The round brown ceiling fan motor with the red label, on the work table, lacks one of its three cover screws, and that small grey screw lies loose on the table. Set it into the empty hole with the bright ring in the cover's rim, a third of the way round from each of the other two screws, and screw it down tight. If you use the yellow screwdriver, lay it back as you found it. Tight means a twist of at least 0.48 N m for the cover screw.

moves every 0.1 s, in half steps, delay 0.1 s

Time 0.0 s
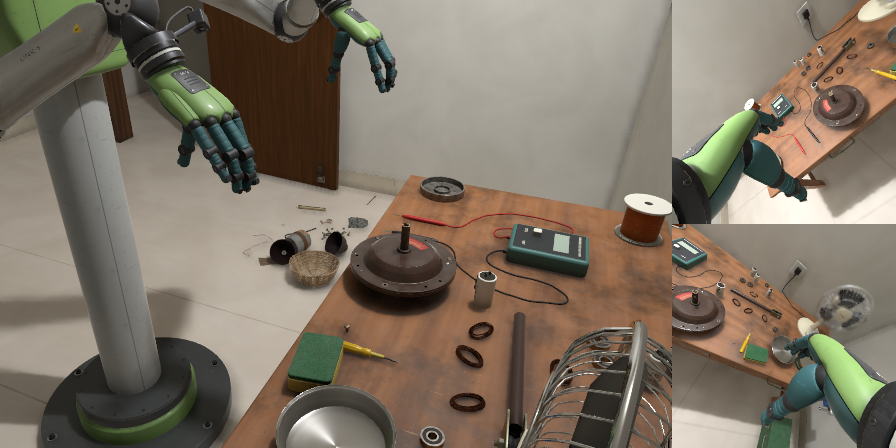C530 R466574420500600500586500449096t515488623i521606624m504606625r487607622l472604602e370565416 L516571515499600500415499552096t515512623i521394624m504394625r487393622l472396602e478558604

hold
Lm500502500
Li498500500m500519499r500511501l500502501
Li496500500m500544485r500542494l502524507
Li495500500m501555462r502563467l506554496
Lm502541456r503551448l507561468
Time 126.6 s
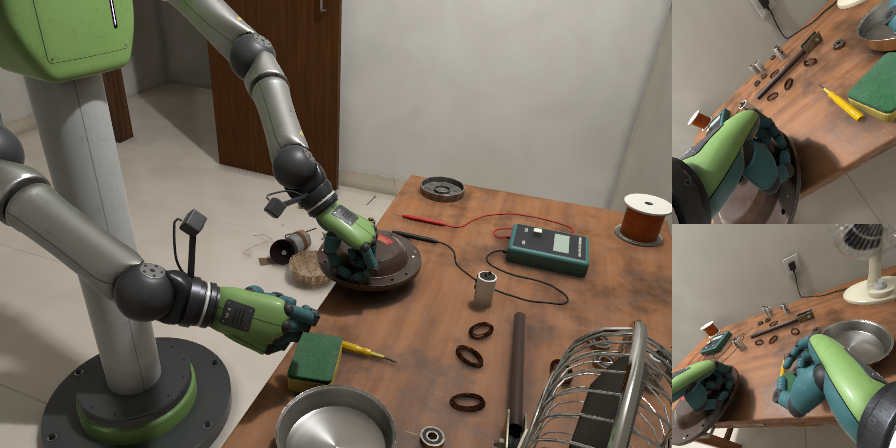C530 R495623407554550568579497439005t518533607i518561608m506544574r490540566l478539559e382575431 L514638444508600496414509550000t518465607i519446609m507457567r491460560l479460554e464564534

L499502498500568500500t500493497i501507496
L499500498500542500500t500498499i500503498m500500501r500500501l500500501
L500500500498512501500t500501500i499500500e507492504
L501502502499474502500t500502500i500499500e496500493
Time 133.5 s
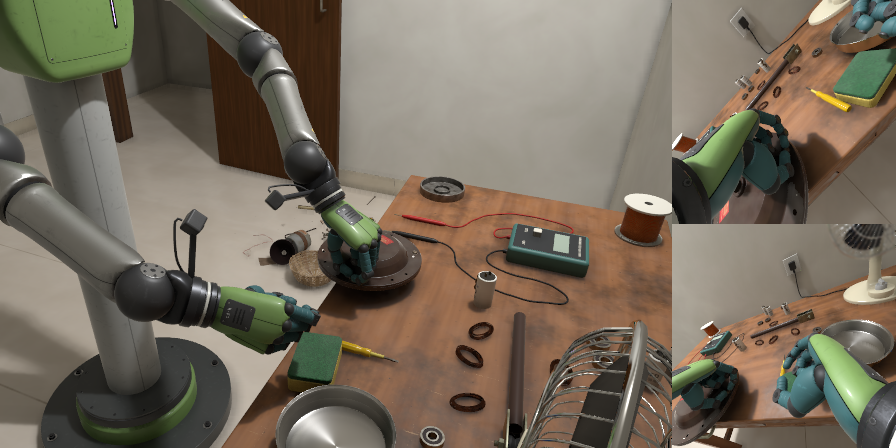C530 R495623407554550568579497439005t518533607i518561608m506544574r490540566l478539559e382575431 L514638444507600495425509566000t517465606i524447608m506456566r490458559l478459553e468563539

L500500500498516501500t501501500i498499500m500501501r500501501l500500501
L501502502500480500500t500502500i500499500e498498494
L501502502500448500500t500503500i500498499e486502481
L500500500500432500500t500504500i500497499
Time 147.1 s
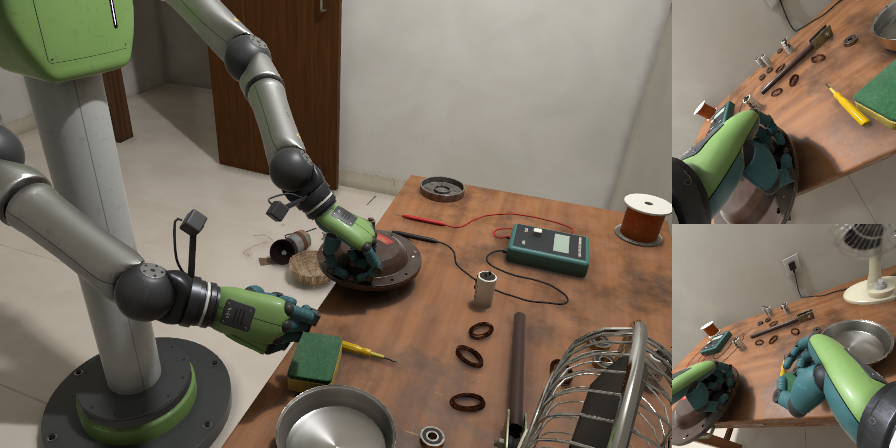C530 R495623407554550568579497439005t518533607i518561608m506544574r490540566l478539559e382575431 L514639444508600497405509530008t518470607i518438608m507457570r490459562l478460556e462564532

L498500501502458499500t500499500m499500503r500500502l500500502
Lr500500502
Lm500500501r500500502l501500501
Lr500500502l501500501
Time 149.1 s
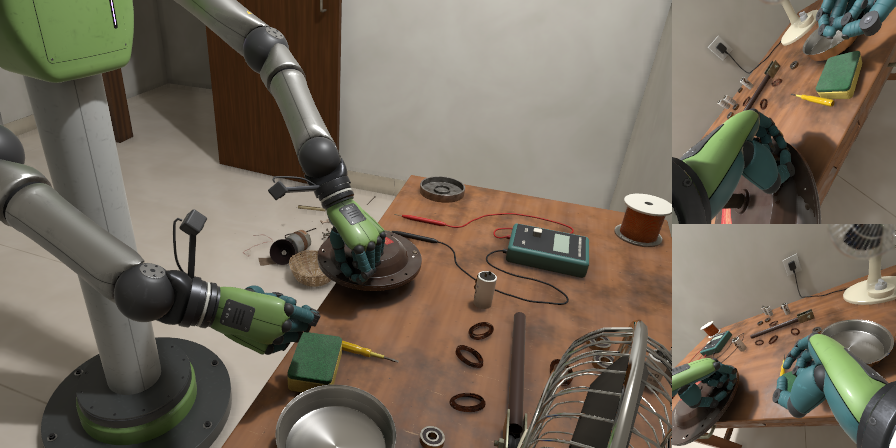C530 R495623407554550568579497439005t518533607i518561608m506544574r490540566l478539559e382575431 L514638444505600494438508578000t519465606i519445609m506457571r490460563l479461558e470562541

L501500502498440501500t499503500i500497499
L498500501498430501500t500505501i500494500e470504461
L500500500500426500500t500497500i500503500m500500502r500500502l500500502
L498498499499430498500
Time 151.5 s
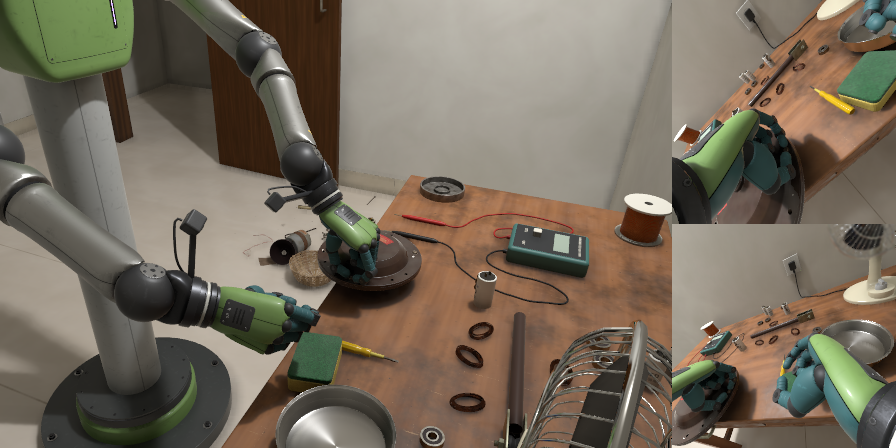C530 R495623407554550568579497439005t518533607i518561608m506544574r490540566l478539559e382575431 L514639444507600495414509550003t518468606i521443609m507456567r490459560l478460554e466563537

L498500501502434499500t499495500
L500500500501446498500
L498500501502466499500t500500499i500501499
Lt502496498i501504497m500500499r500500499l500500499
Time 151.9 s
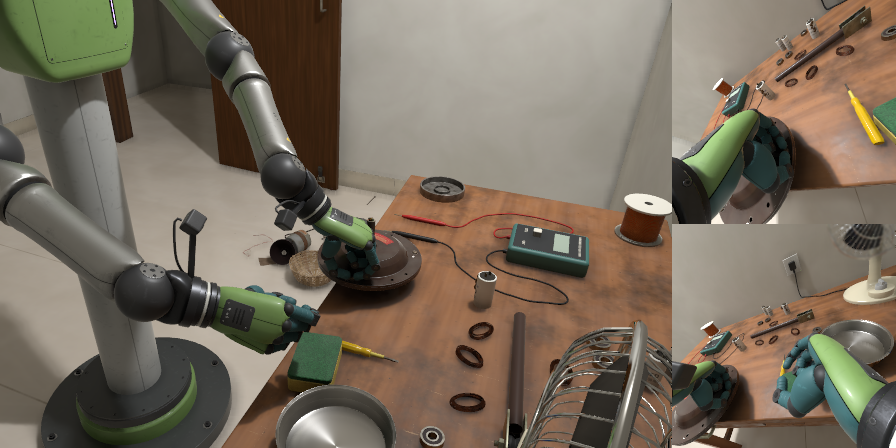C530 R495623407554550568579497439005t518533607i518561608m506544574r490540566l478539559e382575431 L514638444509600499401509506000t517465607i519446609m507457574r490460566l479461559e452560519

L499502502500496500500t501496497i501505496m500500497r500500497l500499498
L500500500499502498500t501495497i501506496
L502500499500520500500t500494497i501507496m500500497r500500497l501500497
L502500499500538500500m500500497r500500497l501500498
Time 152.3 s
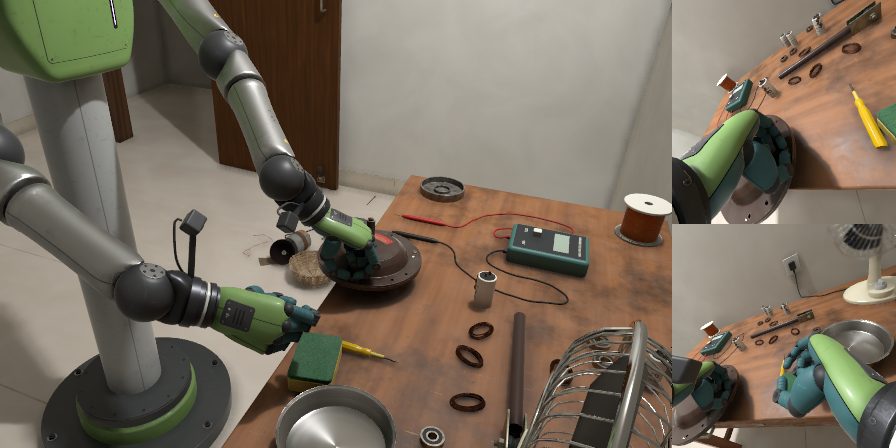C530 R495623407554550568579497439005t518533607i518561608m506544574r490540566l478539559e382575431 L514638444509600499401509511000t518465606i519446608m507456571r490460563l479460557e454561522

L500500500500548500500t501493497i502508496m500500497l500499498
L500500500500560500500t501492496i502509495m500500497r500500497l500500498
L501500498500572500500m500500497l500499498e551500566
L499500498500576500500t501491495i501510494m500500497r500499498l500499498
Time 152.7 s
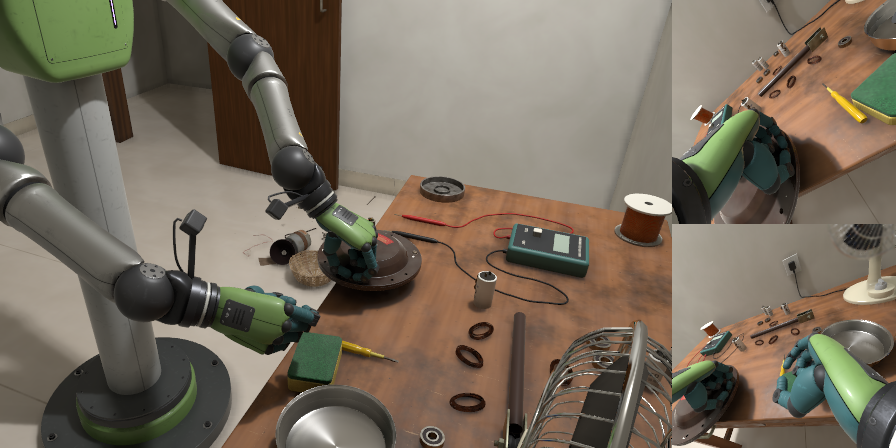C530 R495623407554550568579497439005t518533607i518561608m506544574r490540566l478539559e382575431 L514638444508600496415509553000t518465606i520446609m507456567r490460560l479460554e466563536

L499500498500572500500
L499500498498550501500t500496498i500505497m500499500l500501500
Lt500501500i501500500m500500502r500501501l500501501
L498500501500486500500i500499500
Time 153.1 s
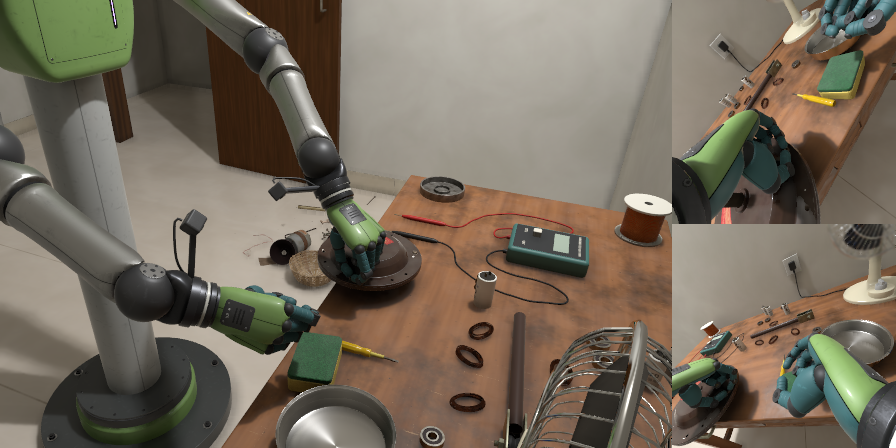C530 R495623407554550568579497439005t518533607i518561608m506544574r490540566l478539559e382575431 L514638444505600493439509579000t519465606i520446609m507456565r490459559l478460553e470562541

L499500502500454500500t499502500i500498500
L501500502500434500500t500503500i500497500
L500500500500426500500t500505500i500496499e464500448
L500500500500428500500t500495500i499502499m499500507r500500506l501501506
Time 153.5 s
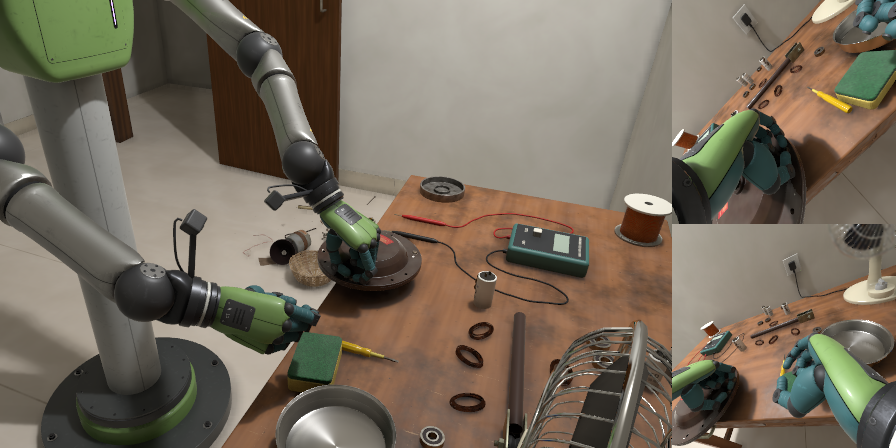C530 R495623407554550568579497439005t518533607i518561608m506544574r490540566l478539559e382575431 L514638444507600495415508553002t518467606i520443609m507456567r490460560l478460554e467564538

L500498500499434498500t499495500i498501499
L500500500500440500500t500496500i499501500
L500500500502458499500t500502499i500501499m500500502
L499500502502480499500t501498498i501505498m501500500r500499500l500500499
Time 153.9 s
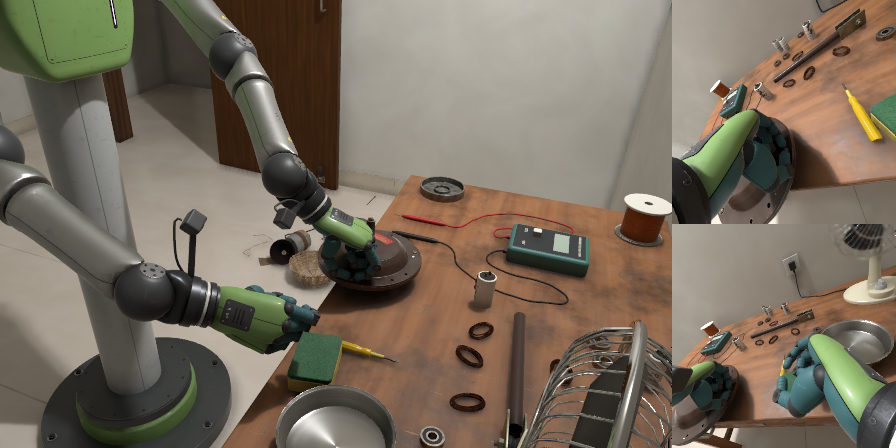C530 R495623407554550568579497439005t518533607i518561608m506544574r490540566l478539559e382575431 L514638444508600499401509507000t517465607i519443608m506457574r490460566l479461560e453560520

Lm500500498r500499498l500500498
L501500502t501497499i501505498m500500497r500500497l500500497
L501500498502514499500t501495498i501505497m500500497r500500497
L501500498500534500500t500494498i501506497m500500497r500500497l501500497
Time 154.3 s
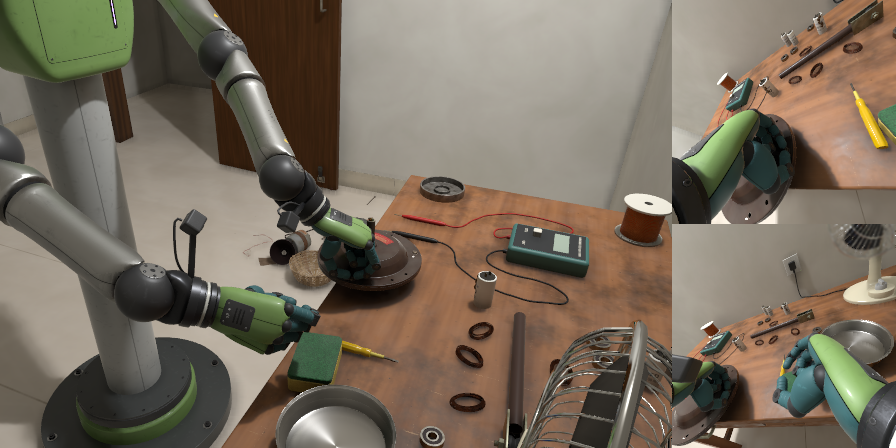C530 R495623407554550568579497439005t518533607i518561608m506544574r490540566l478539559e382575431 L514638444509600499401509506000t518465606i519445608m506457572r490460563l479461557e452560518

L500500500500544500500t501493497i501507497m500500497l501499498
L502500499500554500500t501493496m500500497r500499498l500499498
L504500499500566500500t501492497i501504499m500500497r500499498l500499498e551502566
L504500501500574500500t501491496i501504498r500499498e547494559
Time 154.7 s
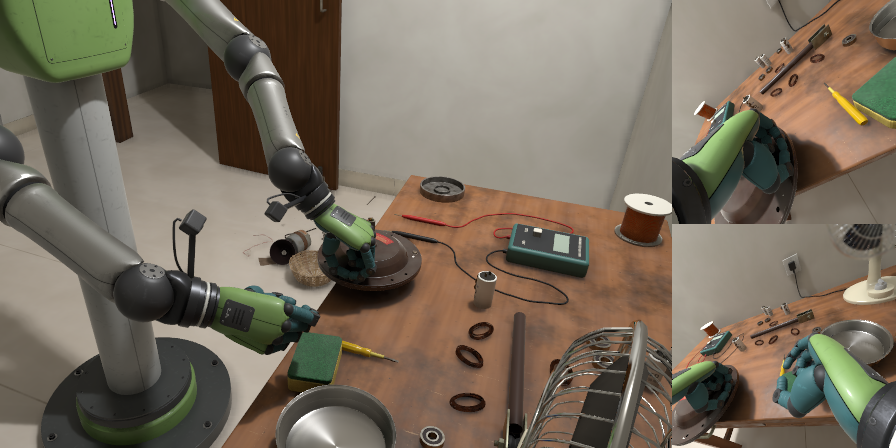C530 R495623407554550568579497439005t518533607i518561608m506544574r490540566l478539559e382575431 L514638444508600497409509541000t518464606i520451605m506457568r490459561l479460555e462564531

L504500499500574500500t501490496i501506498m500499498r499499498l500499498e536490544
L506500498498560501500i499505498
L506498500498532501500t501496498i499500500m500500502r500501502l500500502
L504500501500500500500t500502500i498489502m500501505r500501505l501502503
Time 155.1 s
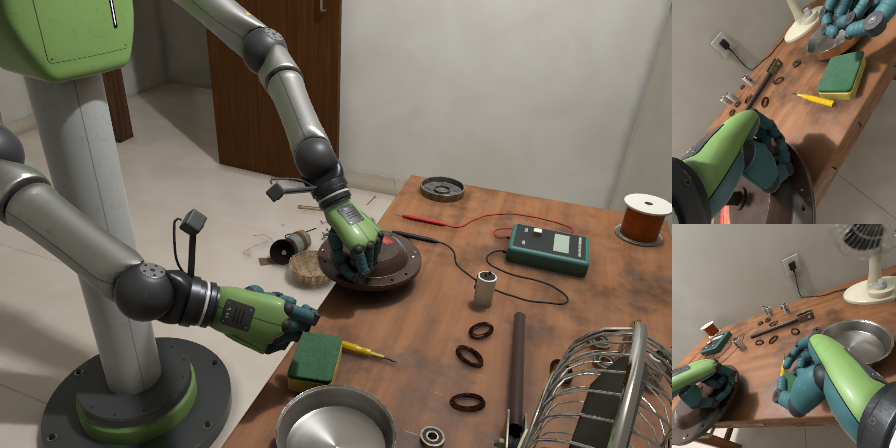C530 R495623407554550568579497439005t518533607i518561608m506544574r490540566l478539559e382575431 L514638444506600493438509578000t518463606i520452606m506456566r490458558l478459553e469562541

L502502501500466500500t500506500i498485502m500500506r500501504l501502506
L500502500498442501500t499507500i497487502m500500506l500501504
L500500500498428501500t499505500m500500502r500500502
L500498500500426500500m500500502r500500502l500500502
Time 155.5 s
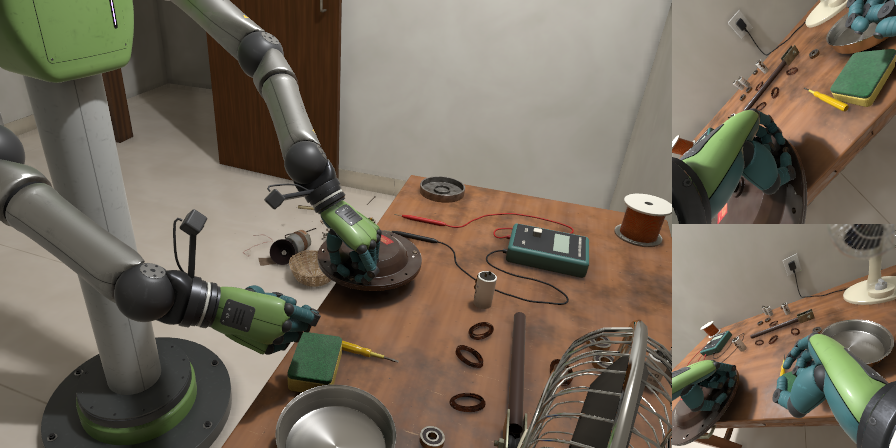C530 R495623407554550568579497439005t518533607i518561608m506544574r490540566l478539559e382575431 L514639444507600495419509558007t518469606i518438608m506456573r490459563l479461558e467564539

L498500499500432500500t500499500r500500502
L498500501502440499500t500499500r500500502
L498500501502450499500m500500501
L498500501501474498500
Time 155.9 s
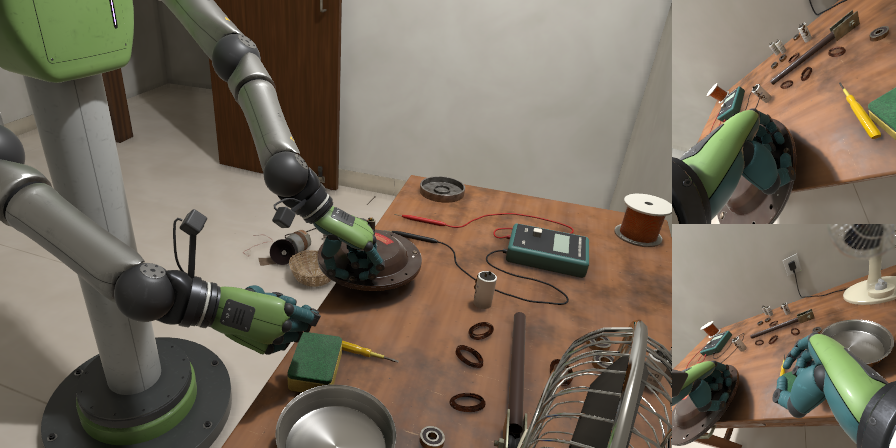C530 R495623407554550568579497439005t518533607i518561608m506544574r490540566l478539559e382575431 L514639444508600498401508513008t517469606i518437608m506456574r490459566l479461560e457562525

L498498501
hold
L499500498500500500500
hold
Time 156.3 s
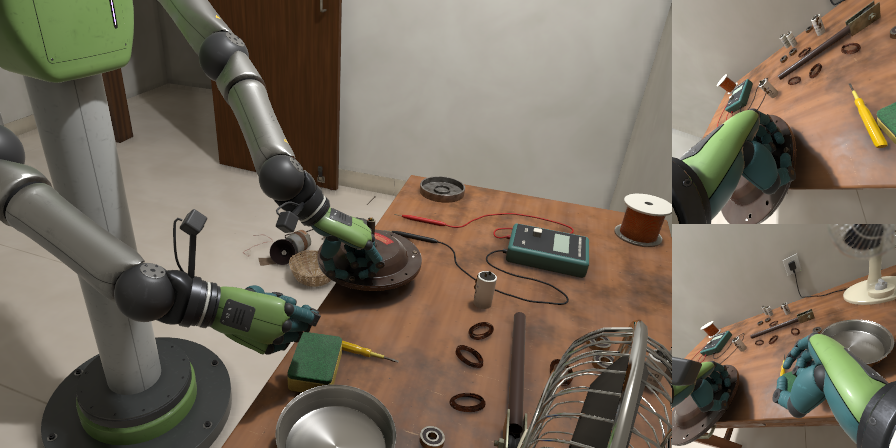C530 R495623407554550568579497439005t518533607i518561608m506544574r490540566l478539559e382575431 L514638444509600499401509506007t517469606i518437608m506457574r490459566l479461560e452560519

L500500500
hold
hold
L501500502500498500500t500496500i500505500
Li501505500
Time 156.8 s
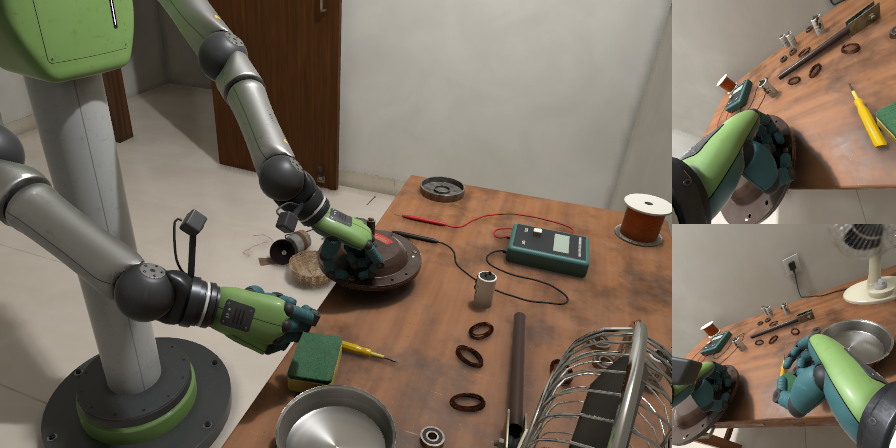C530 R495623407554550568579497439005t518533607i518561608m506544574r490540566l478539559e382575431 L514638444509600499401509506007t517469606i518437608m506457574r490459566l479461560e452560519

L500500500501498502500t500496500i501505500
L500500500501500502500i501506500
L502500499500518500500i500505500
L502500501500538500500t500498500i500505500e557520567
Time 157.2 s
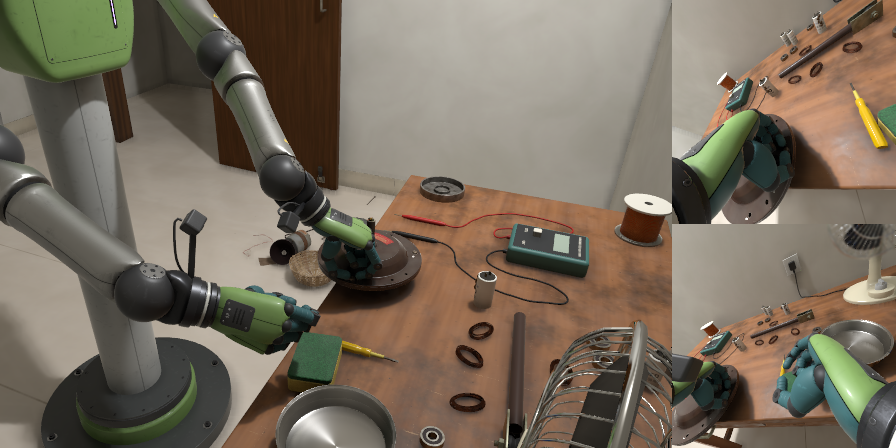C530 R495623407554550568579497439005t518533607i518561608m506544574r490540566l478539559e382575431 L514638444508600500400508505000t517465607i519443608m506456574r490459566l479461560e451560518

L502500501500548500500t500501499i500501499
L502500499500558500500t501498498i501503497m500500499r500500499l500500498
L502500499500570500500t501497498i501504497m500500497r500500497
L502500499500574500500t501495498i501506497l501500497
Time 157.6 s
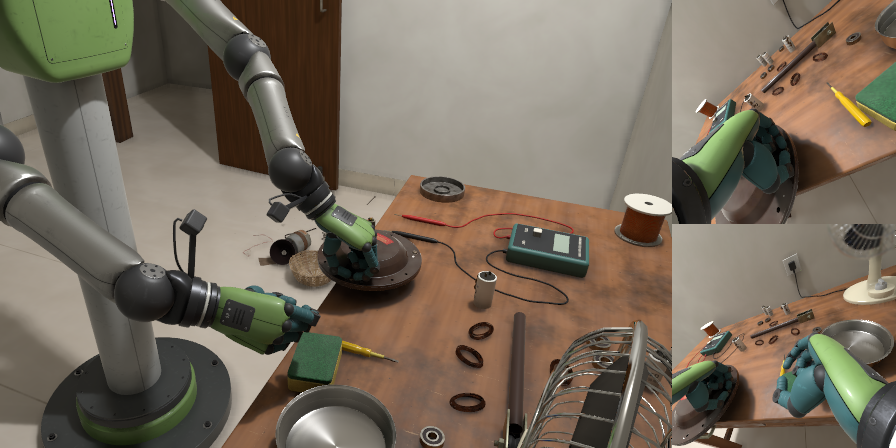C530 R495623407554550568579497439005t518533607i518561608m506544574r490540566l478539559e382575431 L514639444508600497408508539000t517465606i519445608m506456574r490459566l479461560e463564533

L499500498500572500500e534488538
L499500498498554501500t500498499i501503499l500500499
L500500500498526501500t500501500i500500499m500500502r500500502l499500501
L498500501500490500500t499501500i500499500
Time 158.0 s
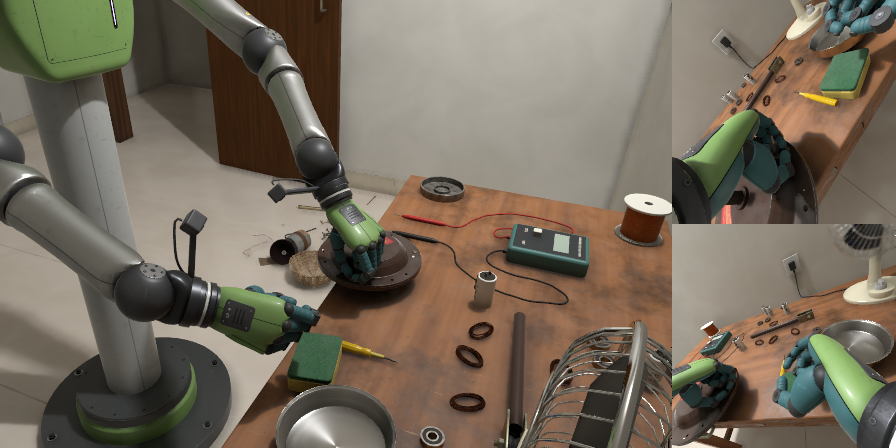C530 R495623407554550568579497439005t518533607i518561608m506544574r490540566l478539559e382575431 L514638444506600494438508578000t519465606i519445608m507456571r490460563l479461557e469562541

L501500502500456500500t499503500i500498499
L499500502498436501500i500497500
L498500501498428501500t500505501i499494500l501500501
L500500500500426500500t499495500i500505500m500500501r500500501l501500502e458490435
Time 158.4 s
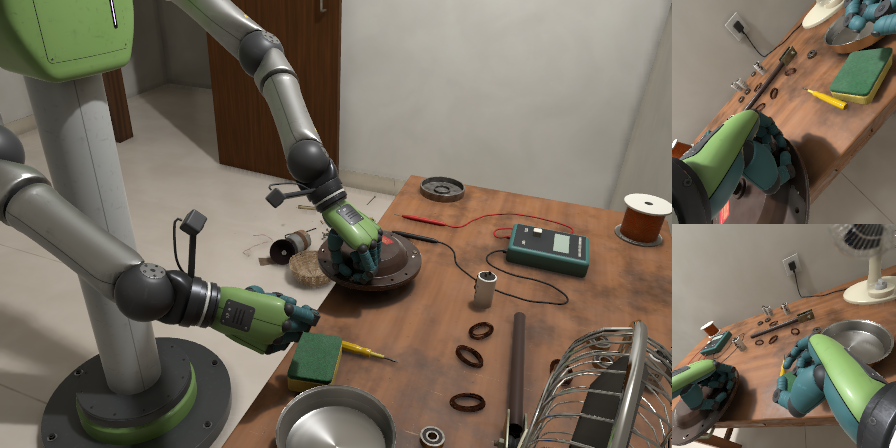C530 R495623407554550568579497439005t518533607i518561608m506544574r490540566l478539559e382575431 L514639444507600495420508560002t518467606i519443608m507456573r490460565l478461558e467564539

L498500499500432500500t499495500i500505500e450480423
L499498498501440498500t500496500
L498500501502458499500t500501499i500501499
L498500501502480499500t502497498i501503498m500500499r500500499l500500499
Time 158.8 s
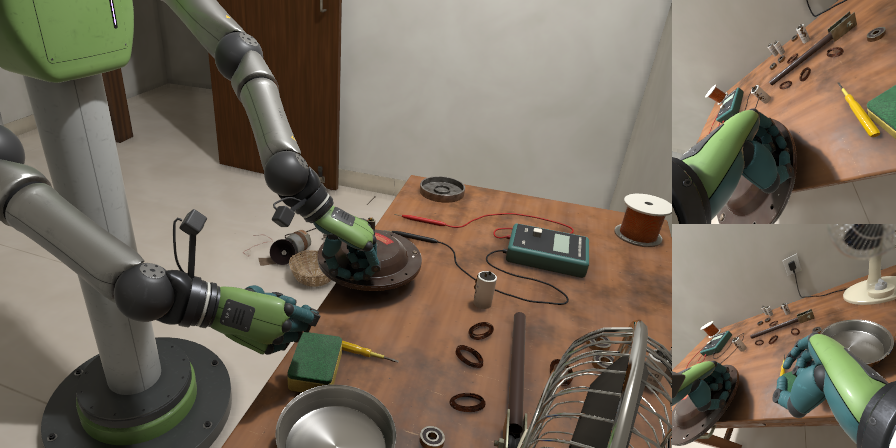C530 R495623407554550568579497439005t518533607i518561608m506544574r490540566l478539559e382575431 L514638444508600498401508514000t516465607i519446608m507457574r490460566l479461560e456561523

Lt501497498i501504497m500500497r500500497l501500497
L500498500500498500500t501496498i501505497
L501500498500512500500t500495498i501507497m500500497r500500497l501500497
L501498498500532500500t500494497m500500497r500500497
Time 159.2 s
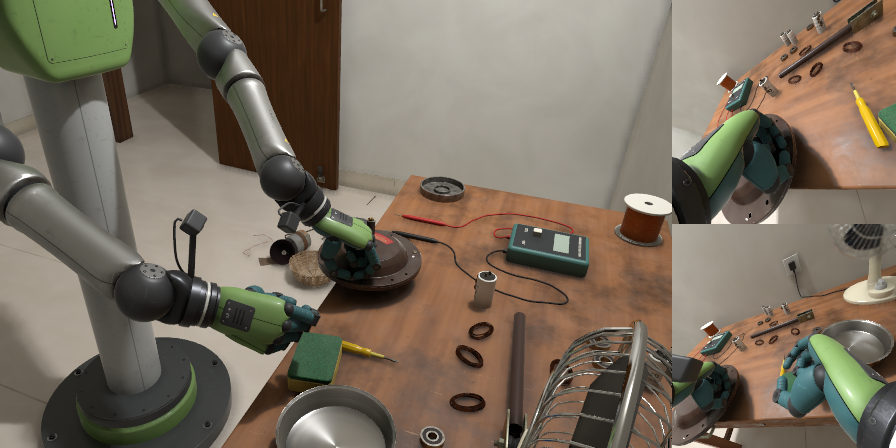C530 R495623407554550568579497439005t518533607i518561608m506544574r490540566l478539559e382575431 L514639444508600500400508505000t518465606i519446608m507456572r490460564l479461557e451559518

L500498500500546500500t501493497i501507496m500500497l500499498
L500500500500556500500t502491496i502508495m500500497r500499497l500499498
L500500500500568500500t501490495i502509494m500500497e551504568
L499500498500574500500i502510494m500500497r500499498l500499498e545496560
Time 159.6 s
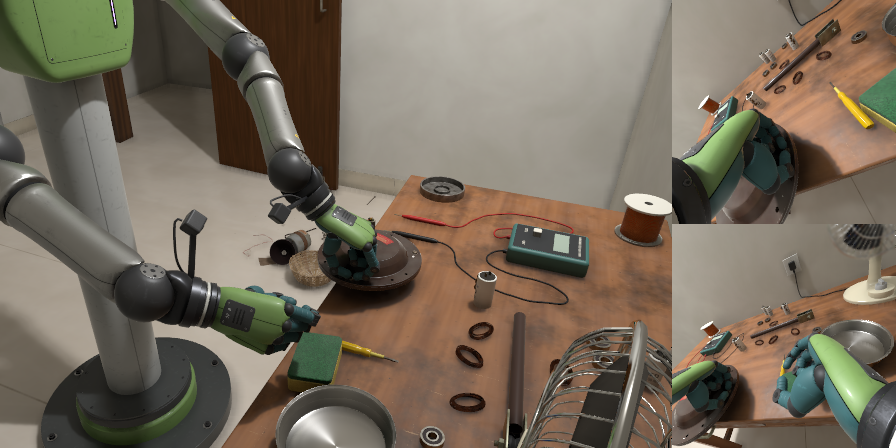C530 R495623407554550568579497439005t518533607i518561608m506544574r490540566l478539559e382575431 L514638444508600498407508535000t518465606i519446609m507456568r490459561l479460555e462563531

L499500498500574500500e534492544
L499500498498560501500t500494497i500507496e522490525
L500500500498534501500t500499499i501502499m500500501r500500501l500501501
L498500501500500500500t500501500i502499500
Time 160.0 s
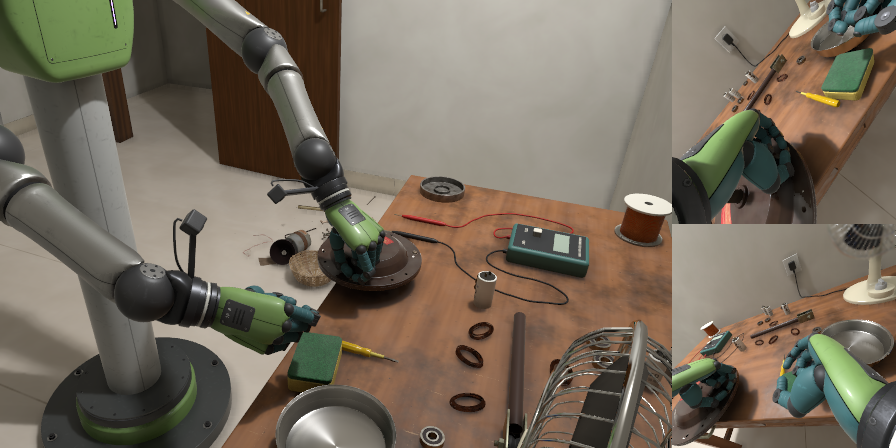C530 R495623407554550568579497439005t518533607i518561608m506544574r490540566l478539559e382575431 L514638444506600494436508577000t518465607i519446609m507456565r490459559l479459553e470561541

L499502502500466500500t499502500i501498500
L499502502498442501500t500503500i501498499
L500500500498430501500t500504500i501497500
L500500500500426500500t499497500i499504499m499500508r500501506l501501506
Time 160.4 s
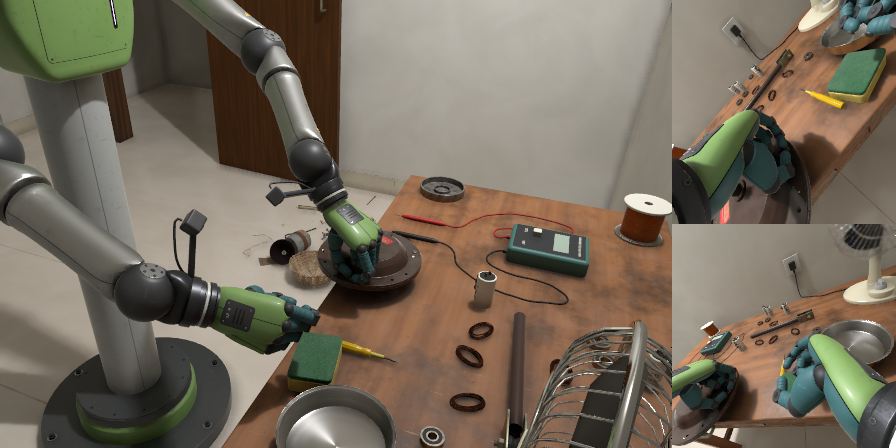C530 R495623407554550568579497439005t518533607i518561608m506544574r490540566l478539559e382575431 L514639444507600495419508558002t518467606i520444609m507456566r490459560l478460554e466563537

L498500501502430499500t499495500i499505499
L498500501502438499500i499506499l500500504
L498500501502452499500t500501499i500501499
L498500501502474499500t501497497i500504497m500500499
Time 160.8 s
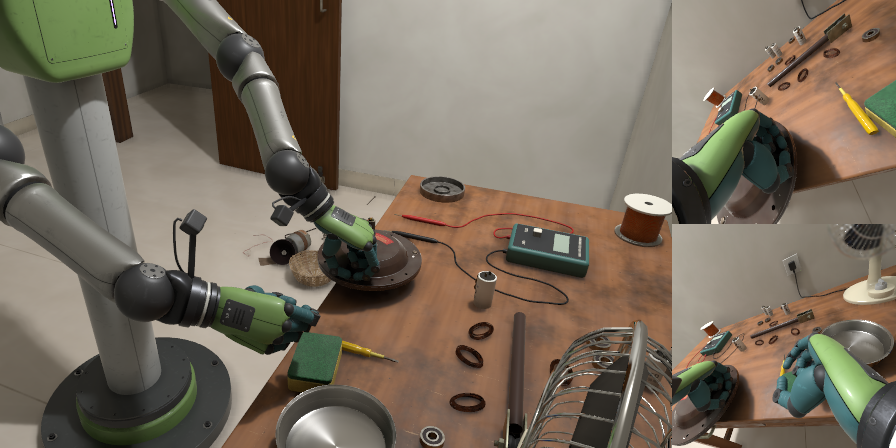C530 R495623407554550568579497439005t518533607i518561608m506544574r490540566l478539559e382575431 L514638444508600498402508517000t517465607i519446609m506457574r490460565l479461560e457562525

L498500501500490500500t502492496i502508495m500500497r500500497l501500497
L500500500500496500500t501489495i502511493
L500500500499506498500m500500497r500500497
L501500498499526498500t501489494i500512493m500500497r500500497l501500497
